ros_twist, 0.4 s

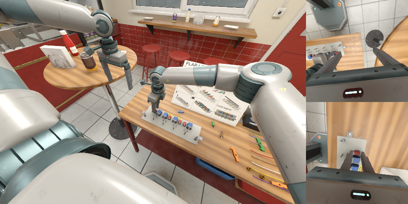R 497 226 41, 0 5 -100, 100 -1 0, 33. L 429 409 230, 0 0 -100, 0 100 0, 128. Base. Camera 124 41 573, 59 32 -75, 48 -88 0

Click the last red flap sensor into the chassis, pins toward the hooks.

right_twist: {linear: {x: 0.001, y: -0.001, z: 0.000}, angular: {x: -0.02, y: 0.00, z: 0.00}}
right_gripper: {position: 0.007}
left_twist: {linear: {x: 0.000, y: -0.001, z: 0.000}, angular: {x: 0.00, y: 0.00, z: 0.00}}
left_gripper: {position: 0.128}
cmd_vel: {linear: {x: 0.000, y: 0.000}, angular: {z: 0.000}}
